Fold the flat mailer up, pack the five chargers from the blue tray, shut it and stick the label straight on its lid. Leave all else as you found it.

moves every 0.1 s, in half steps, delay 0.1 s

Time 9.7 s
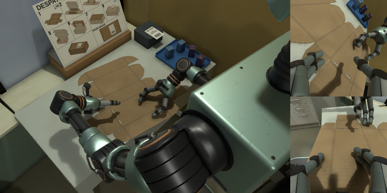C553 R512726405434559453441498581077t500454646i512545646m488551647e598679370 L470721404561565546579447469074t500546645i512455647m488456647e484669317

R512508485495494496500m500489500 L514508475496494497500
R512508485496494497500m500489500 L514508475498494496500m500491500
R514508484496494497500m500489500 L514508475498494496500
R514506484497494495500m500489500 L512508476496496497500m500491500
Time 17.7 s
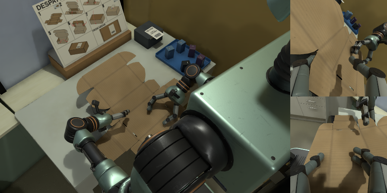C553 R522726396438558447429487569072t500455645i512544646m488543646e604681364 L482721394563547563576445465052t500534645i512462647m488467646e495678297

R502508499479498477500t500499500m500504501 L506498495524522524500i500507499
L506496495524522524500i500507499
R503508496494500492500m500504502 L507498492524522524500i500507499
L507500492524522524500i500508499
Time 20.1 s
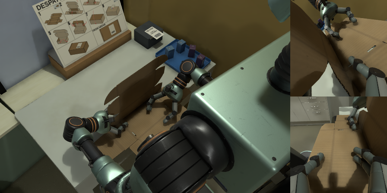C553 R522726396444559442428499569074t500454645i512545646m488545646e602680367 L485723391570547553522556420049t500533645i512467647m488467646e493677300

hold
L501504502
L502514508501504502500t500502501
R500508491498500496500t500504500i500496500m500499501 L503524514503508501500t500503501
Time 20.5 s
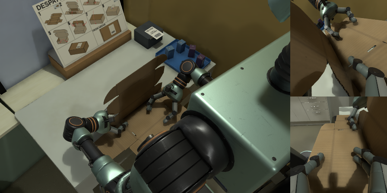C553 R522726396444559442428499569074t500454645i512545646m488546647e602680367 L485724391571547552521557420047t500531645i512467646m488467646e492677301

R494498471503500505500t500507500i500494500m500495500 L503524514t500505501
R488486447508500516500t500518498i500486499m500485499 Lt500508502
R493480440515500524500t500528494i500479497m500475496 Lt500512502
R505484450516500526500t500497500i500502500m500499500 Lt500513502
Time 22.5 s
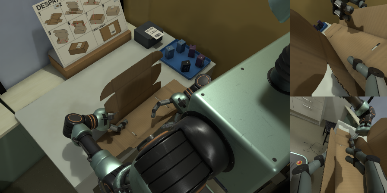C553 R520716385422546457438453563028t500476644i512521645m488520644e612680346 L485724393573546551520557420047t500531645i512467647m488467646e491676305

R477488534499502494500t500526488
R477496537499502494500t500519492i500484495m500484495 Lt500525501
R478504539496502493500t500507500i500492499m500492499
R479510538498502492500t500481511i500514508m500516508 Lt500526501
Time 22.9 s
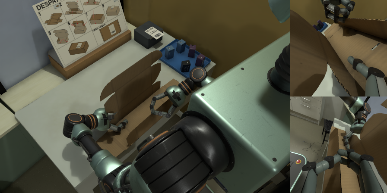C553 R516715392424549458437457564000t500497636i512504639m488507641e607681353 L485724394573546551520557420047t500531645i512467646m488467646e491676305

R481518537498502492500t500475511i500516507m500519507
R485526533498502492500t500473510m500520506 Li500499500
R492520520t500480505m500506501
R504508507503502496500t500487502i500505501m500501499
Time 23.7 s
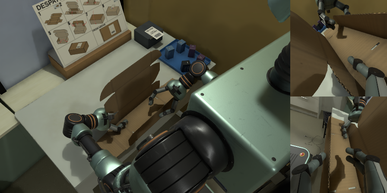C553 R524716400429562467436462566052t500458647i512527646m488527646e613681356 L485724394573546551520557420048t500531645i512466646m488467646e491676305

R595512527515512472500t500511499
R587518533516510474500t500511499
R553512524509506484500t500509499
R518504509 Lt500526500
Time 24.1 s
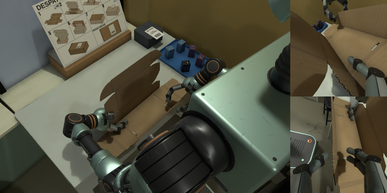C553 R542719406439576478434466567042t500469646i512528646m488528646e627679357 L485724394573546551520557420048t500531645i512466646m488467646e491676305

Rt500502500
R497500499499500498500 Li500501500
Lt500526501i500501501
hold
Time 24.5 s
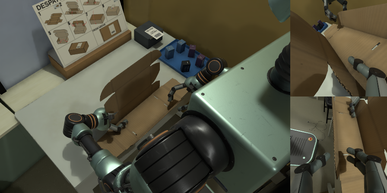C553 R542719406440577478434467568040t500471645i512528646m488528646e627679357 L485724394573546551520557420048t500532644i512467647m488467646e491676305

hold
hold
R499500503
R497502504
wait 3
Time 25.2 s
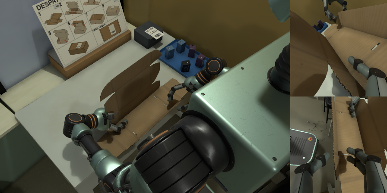C553 R541720406440577478434467568040t500471645i512528646m488528646e626679357 L485724394573546551520557420048t500532644i512467647m488467646e491676305

R521490523509500495500 Lt500525502i500502499
R537484544513500491500
R518488552510500493500
R482496548501500497500
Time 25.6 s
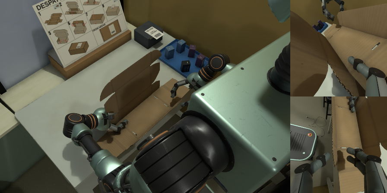C553 R546717413443580483433466566040t500471645i512528646m488528646e630678363 L485724394572546551520557420048t500532644i512467647m488467646e491676305

R455502535495500498500
R447504523490498498500
R446504506488498499500
R446504492484498499500t500501500
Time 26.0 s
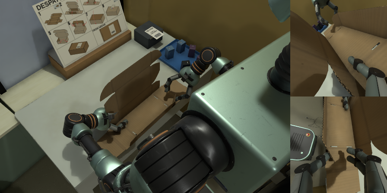C553 R536718418444579478432470567040t500470646i512528646m488528646e617680369 L485724394573546551520557420048t500532645i512467647m488467646e491676305

R452504478479496500500 Lt500524502
R460506467475496500500
R474508459472496499500
R488506461474496498500t500496500i500504500m500504500
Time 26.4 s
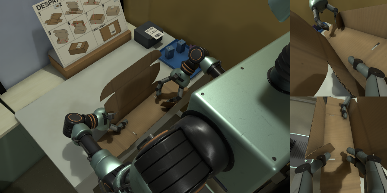C553 R528719412445575463430482569039t500471646i512528646m488528646e607680370 L485724394573546551520557420048t500532645i512467647m488467646e491676305

R513498491495500498500t500490500i500508500m500508500
R535490529519502501500t500489500
R542486555530504502500t500490500 Lt500524501
R536484569532504501500
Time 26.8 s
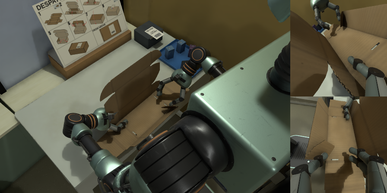C553 R533718415444577468430478568056t500462646i512535646m488535646e613680371 L485724394573546551520557420048t500532645i512467647m488467646e491676305

R529484577530506502500t500499500
R520486580526506502500t500503500
R487496575
R459504569504502498500
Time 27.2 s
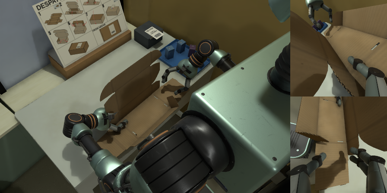C553 R537716432443580483433466566057t500461646i512535646m488535646e617678379 L485724394573546551520557420048t500532645i512467647m488467646e491676305

R458514540493500490500
R479522507486500482500 Li500502500
R489524492484500479500
R496520488483502477500t500496500i500505500m500505500
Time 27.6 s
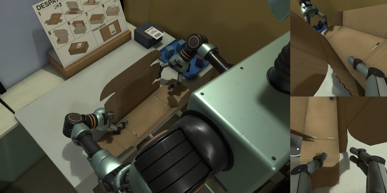C553 R531720436451584477430478568056t500462646i512535646m488536646e605676385 L485724394573546551520557420048t500532645i512467647m488467646e491676305

R512508476480502474500t500495500i500506500m500506500
R527498461475500475500
R526494455479498486500
R513498457485500501500 Lt500524500
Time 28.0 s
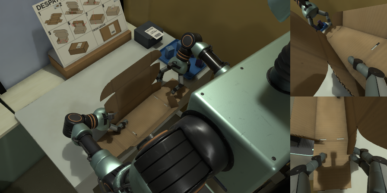C553 R534721430464586465428498570066t500458646i512541646m488541646e601676386 L485724394573546551520557420048t500532645i512467647m488467646e491676305

R504502460484500513500
R494502463481500519500
R482504466479500520500 Lt500524501
R476504467477500521500
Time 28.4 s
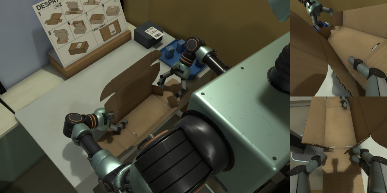C553 R534721421454576454429500570067t500458646i512542646m488541646e606677383 L485724394573546551520557420048t500532644i512467647m488467646e491676305

R473502469478500523500 Li500502500
R470502468478500523500
R467504468479500520500 Lt500524502
R468504469481500519500i500499501
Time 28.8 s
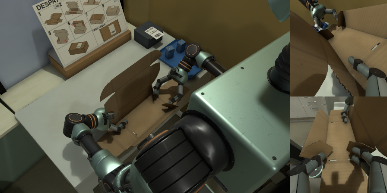C553 R528721414444560443429500570067t500458646i512541646m488541646e605677382 L485724394573546551520557420048t500532644i512467647m488467646e491676305

R478502480487500514500
R496502497497498506500t500504500i500496500m500496500
R518502525507492510500t500505500i500495500m500495500
R535504549515486515500t500505500i500495499 Lt500523502
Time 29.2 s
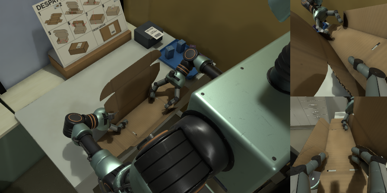C553 R526722413441553439427496568061t500461646i512538647m488539646e604677384 L485724394573546551520557420048t500532644i512467647m488467646e491676305

R533504562519484519500t500505500i500495500m500495500 Li500503499
R518504560518482522500t500506499i500495499m500496500
R501504554518482525500t500519496i500486498m500486498
R488504547518482525500t500501500i500499500m500498500
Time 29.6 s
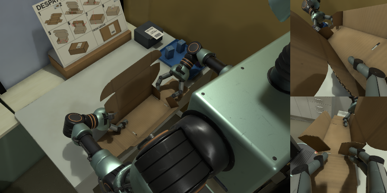C553 R530722425440551438421476557046t500469645i512531646m488533646e603672395 L485724394573546551520557420048t500532644i512467646m488467646e491676305

R477504537517484523500i500502501
R466502529518484525500i500506501 Li500502500
R461500516518484525500 Lt500523502
R463498503518484522500
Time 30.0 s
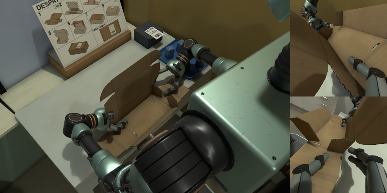C553 R525723431438548437421458546048t500467645i512532647m488532646e597667402 L485724394573546551520557420048t500532644i512467646m488467646e491676305

R469494485516486518500
R473492471516488517500
R485504476510494511500
R494518489
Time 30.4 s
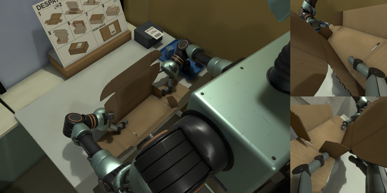C553 R519722427438547437424443532050t500466645i512533647m488533646e593667400 L485724394573546551520557420047t500532644i512467647m488467646e491676305

R499526498
R500526500
R498524501t500496501
Rt500492502i500498500
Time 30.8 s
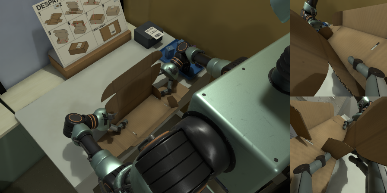C553 R519725427438546436424443532043t500473643i512535647m488533646e591665402 L485724394572546551519558421047t500531645i512467647m488467646e491675305

Rt500490503
Rt500488503
Rt500486503i500497500 L497520490t500527501i500499500m500497500
Rt500485503 L470504473t500528501i500498500
Rt500484503 L441490452496498500500i500497500
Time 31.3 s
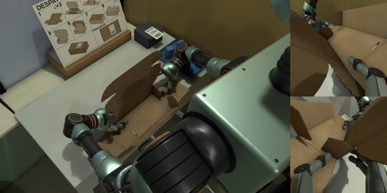C553 R519725427439546436424444533044t500473644i512534647m488533646e591665402 L485723393572546551519558421049t500533645i512467647m488466646e490675304

Rt500483503 L433486442489486501500t500525499
Rt500482503 L445490443485472501500t500516499
Rt500481503 L455492445482466500500t500508499
Rt500480503 L462488445480466501500t500502499i500504500m500504500
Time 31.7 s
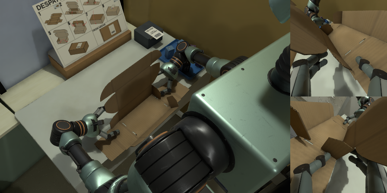C553 R519724427439546436424444533045t500471644i512533647m488533646e591665403 L473720382565551556529551419075t500556646i512465646m488464646e486676289

Rt500480502i500498499 L480486445475472500500t500485500i500505500m500505500
Rt500479502 L501486441472478499500t500483500
Rt500478502 L518486443474478502500t500484500i500505500m500505500
Rt500478502 L530488450479476507500t500488500m500504500
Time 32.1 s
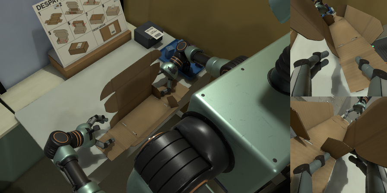C553 R519724428439546436424444533046t500469645i512532646m488533646e591665403 L470718370554561558545537419058t500544646i512469647m488468646e487674272

Rt500478502 L540488456483474511500t500488500
Rt500477502 L549488460486474512500t500497500i500503500m500503500
L556494464487472514500t500487497i500511497m500512497
Ri500500501 L560500468487472514500t500498500i500501500m500501500
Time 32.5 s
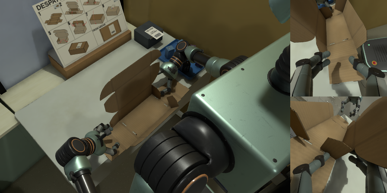C553 R519724428439546436424444533047t500469645i512532646m488533646e590665403 L478715360537572558557532424044t500534646i512473647m488472646e497672255

Rt500477501 L563504469487472514500t500488498i500507499m500507499
L564508475487474514500t500501501i500494501m500494501
L565510500490482512500m500496501
Ri500500499 L564512527497492511500
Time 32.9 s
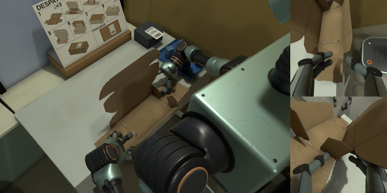C553 R519724428439546436424444533048t500468645i512533647m488533646e590665403 L491716354518580557568532434033t500526645i512476646m488476646e524673254

L532510544
L488506547500500500500
L465504545499502494500m500499500
L469504548500502491500
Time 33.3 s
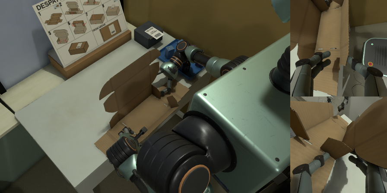C553 R519724428438546436424444533048t500468645i512533646m488533646e590665403 L496718361514581557568534435040t500529645i512472646m488473646e535675265

L485504553500502487500
L501504558500502482500
L516506552500504479500t500499500
L529508546499504476500
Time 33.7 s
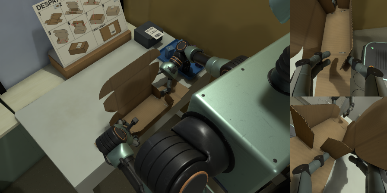C553 R519724428438546436424444533048t500468645i512533646m488533646e590665403 L493719372524579557570526433041t500530645i512472646m488472647e526679278

Ri500499500 L538508534499504471500
L542508519499504471500t500503501i500497501m500497500
L512502496502502490500t500510501i500492501m500492500
Rt500478501 L472494476501498515500t500511500
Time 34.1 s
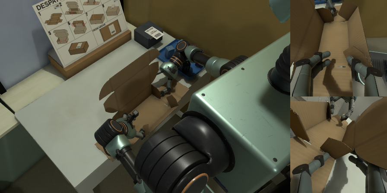C553 R519724428439546436424444533048t500468645i512533646m488533646e590665403 L500720378539574555571514431040t500529645i512471646m488472647e526680283

L441488465501496529500t500510500
L426484467501494531500t500507500
L422484473500494530500t500501500
L422488480501496527500t500497500
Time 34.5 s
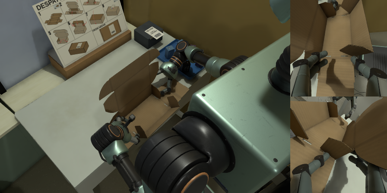C553 R519724428439546436424444533048t500468645i512533646m488533646e590665403 L489717371524579557570527434059t500541646i512464647m488465646e519679272

L421494505500498518500
Ri500498501 L427504536498498505500
L452514541493498495500
L484522529484498486500
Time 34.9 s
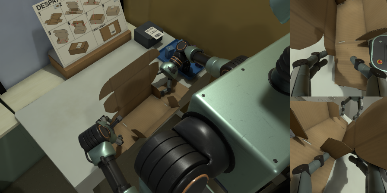C553 R518724428439546436424444533048t500468645i512533647m488533646e590665403 L473717373515581557568534435056t500538646i512464647m488464646e506679276

L505524513479500482500
L510524511477500483500t500502500i500497500m500497500
Ri500498499 L521514493475500479500t500507500i500492500m500492500
L538500473475500475500
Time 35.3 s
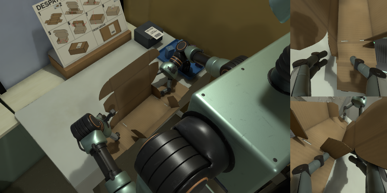C553 R518724428438546436424444533048t500468645i512533647m488533646e590665403 L474721376524585547571518431056t500538646i512464647m488464646e504680284

Rt500479501 L548494470486500478500
Ri500499499 L546498485499500485500
L542502498510500485500i500500499
L537502510518500482500t500501500
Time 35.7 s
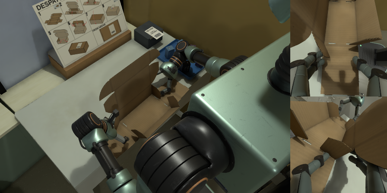C553 R518724428439546436424444533048t500468644i512533646m488533646e590665403 L484721371537584539572500431070t500544646i512456647m488457646e507680283

Ri500499500 L533504516521500480500
L528504524521500480500
L529506530522500477500
Rt500479502 L529504534522500477500
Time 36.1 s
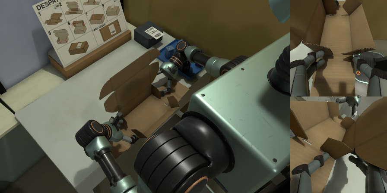C553 R518724428439546436424444533048t500468644i512533646m488533646e590665403 L490721374547573549572500431071t500545646i512456646m488457646e508680280

L532504535523500479500
L532504535521500480500i500500501
L522504525515500485500
Ri500498500 Li500499501
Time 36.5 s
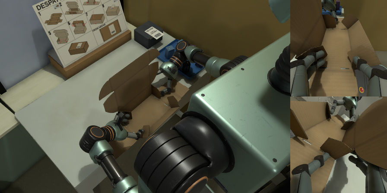C553 R518724428438546436424444533048t500468644i512533647m488533646e590665403 L497722381558555560572500431071t500545646i512457646m488457646e510681283

hold
hold
hold
L499502503
L497504504t500501499
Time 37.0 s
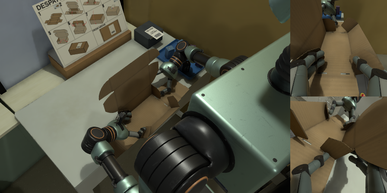C553 R518724428438546436424444533048t500468644i512533647m488533646e590665403 L498722382558553561572500431071t500545646i512456647m488457646e510681283

L498506505i500499499
Ri500497500
hold
hold
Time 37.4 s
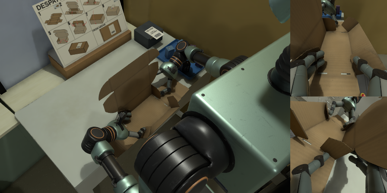C553 R518724428439546436424444533048t500468644i512533647m488533646e590665403 L498722382558553561572500431071t500545645i512457646m488457646e510681283

L478498480503500496500t500500501i500499500
L455496458506500495500t500499501
L444496446507500492500
L449496450507498492500t500504500i500496500m500496500
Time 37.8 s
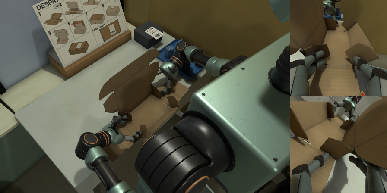C553 R518724428438546436424444533048t500468644i512533647m488533646e590665403 L491721375560549563572500431071t500545646i512456646m488457646e502679276

L461498460504490495500t500513500i500488500m500487500
Rt500480502 L474502476502484499500t500520500i500480500m500479500
Rt500480503 L486504482500482500500t500526500i500477501m500477501
L492504484500482500500t500517501i500480500m500480500
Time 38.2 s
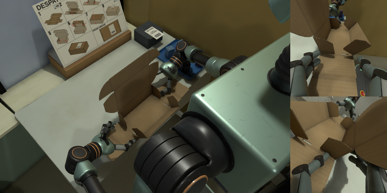C553 R518724428438546436424444533048t500468644i512533647m488533646e590665403 L484721368555547569578500438109t500564646i512438647m488438647e498676266

L505502484500482500500t500509500
Ri500497499 L517502484499484498500t500504499
L526502482499484498500
L534502487500486500500
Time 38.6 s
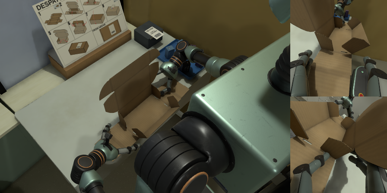C553 R519724428439546436424444533047t500468645i512533647m488533646e590665403 L487722364546547575585500448126t500574646i512426647m488426647e503674258

L547504520
Rt500479501 L550504560
L512502579
L469502570500506500500
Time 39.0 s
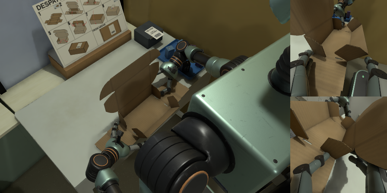C553 R519724428439546436424444533047t500468645i512533647m488533646e590665403 L494722373544547577587500451126t500575645i512426647m488426647e513677265

L468502551500516500500
L493500533500526500500
L512502523498530501500t500499501
L516502521498528501500
